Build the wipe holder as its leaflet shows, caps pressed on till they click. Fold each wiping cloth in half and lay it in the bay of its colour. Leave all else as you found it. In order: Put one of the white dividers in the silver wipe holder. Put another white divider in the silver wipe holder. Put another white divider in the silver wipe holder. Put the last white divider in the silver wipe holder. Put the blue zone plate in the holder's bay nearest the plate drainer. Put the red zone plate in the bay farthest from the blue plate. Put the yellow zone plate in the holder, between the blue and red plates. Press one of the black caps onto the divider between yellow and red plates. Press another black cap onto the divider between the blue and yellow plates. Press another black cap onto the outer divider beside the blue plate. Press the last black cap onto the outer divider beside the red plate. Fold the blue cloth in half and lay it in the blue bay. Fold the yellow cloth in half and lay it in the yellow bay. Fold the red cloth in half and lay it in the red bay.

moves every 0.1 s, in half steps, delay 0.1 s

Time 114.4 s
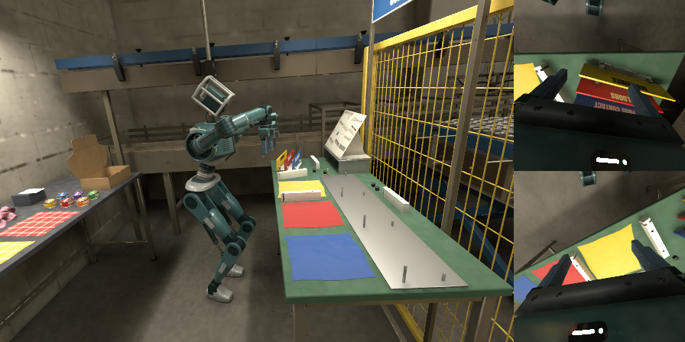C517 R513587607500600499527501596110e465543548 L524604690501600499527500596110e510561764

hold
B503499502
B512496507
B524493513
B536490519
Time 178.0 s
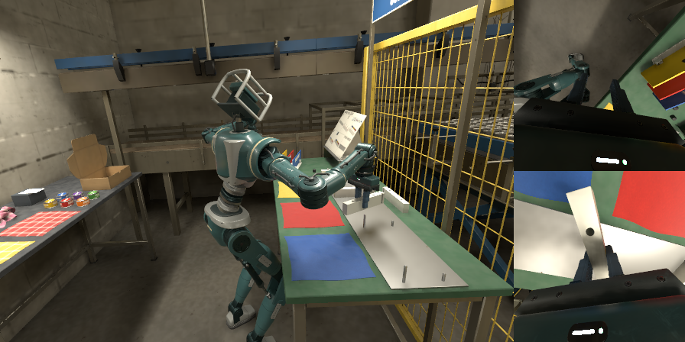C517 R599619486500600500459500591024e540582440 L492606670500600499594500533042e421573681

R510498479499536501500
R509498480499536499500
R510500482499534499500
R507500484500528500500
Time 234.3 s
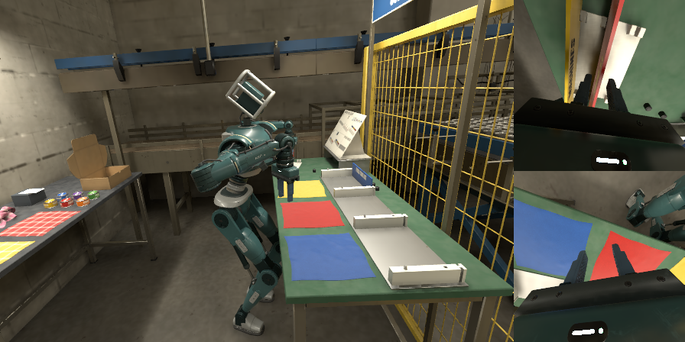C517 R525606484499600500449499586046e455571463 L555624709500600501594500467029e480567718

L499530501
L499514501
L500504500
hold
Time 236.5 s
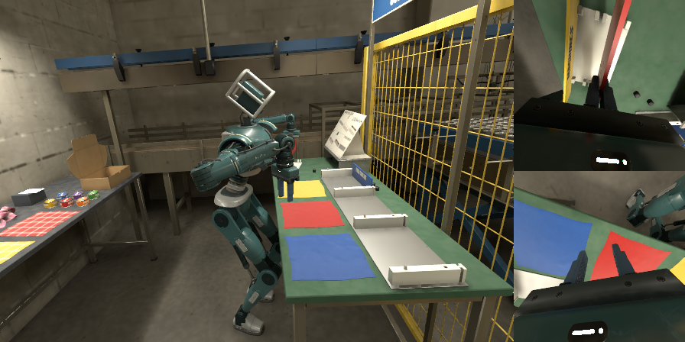C517 R525606484499600500449499586046e455571463 L560609703500600500595500470005e487565721

L552482439500492500500e586508516
L554482441500492500500
L554482441499492499500
L551484438499494499500
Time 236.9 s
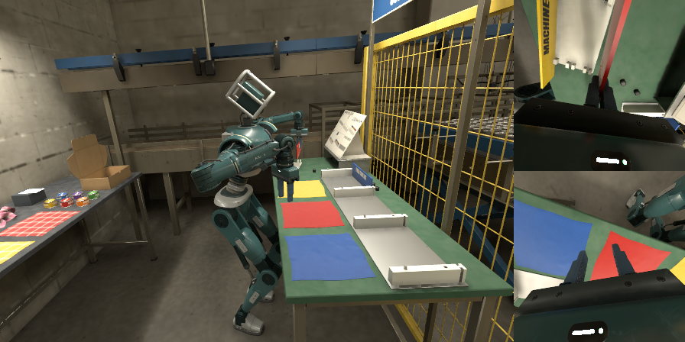C517 R525606484499600500449499586046e455572463 L571605689500600500597500476005e506566724

L550486436500494500500
L550490436500494500500
L550494434501494499500
L547496431501494499500
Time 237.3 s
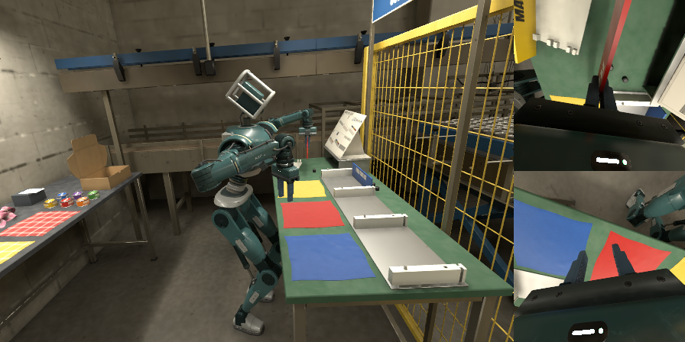C517 R525606484499600500449499586046e455572463 L582602675500600500598500481005e528569722

L545496432500494500500
L545498432499494499500
L545498432499494499500
L545498432500494500500
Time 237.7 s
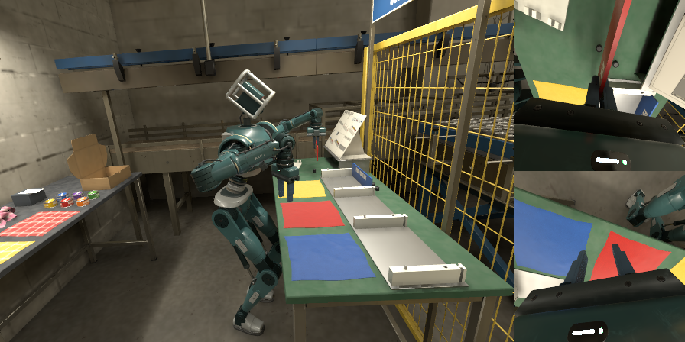C517 R525606484499600500449499586046e455572463 L593601659500600500599500486005e548574714

L545498432500494500500e569500448
Re500500500 L545498432501494499500e558484451
L545496432500494497500e554478449
Re497496500 L545496432499494499500e547474448
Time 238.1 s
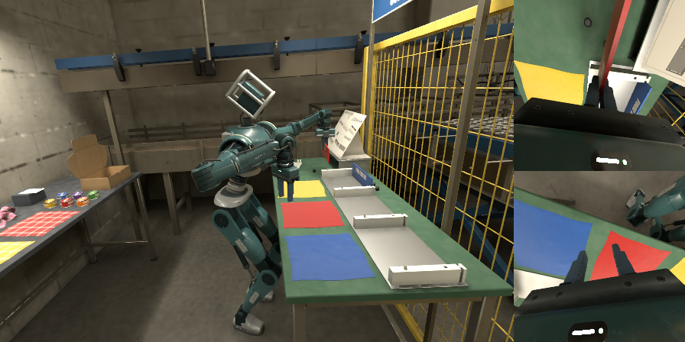C517 R525606484499600500449499586046e455571463 L603601644500600500600500491005e564574702

L545498432499494499500e544470445
L545498432499494499500e541470442
L545496435500496500500e540480438
L535496448500496500500e531488446
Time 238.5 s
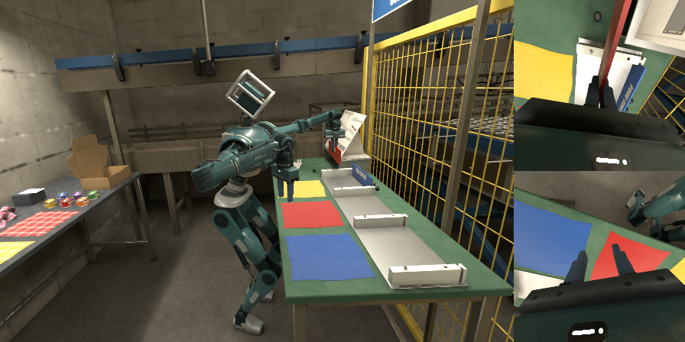C517 R525606484499600500449499586046e455572463 L613600628500600500600500495005e574568690

L524500462
L513500482499498499500
hold
hold
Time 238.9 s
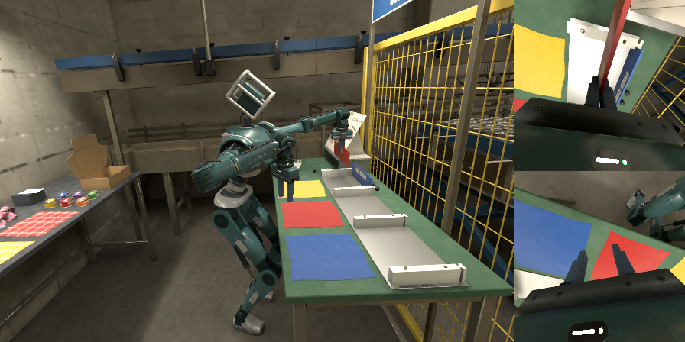C517 R525606484499600500449499586046e455572463 L618600620500600500600500498005e579567681

hold
hold
B501498500
B501495500
B502491500
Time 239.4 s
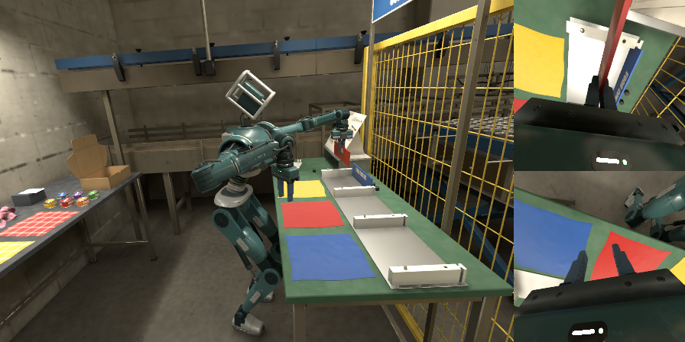C517 R525606484499600500449499586046e455572462 L618600620500600499600500498005e579567681

B504488500
B505484500
B506481500
B506478500
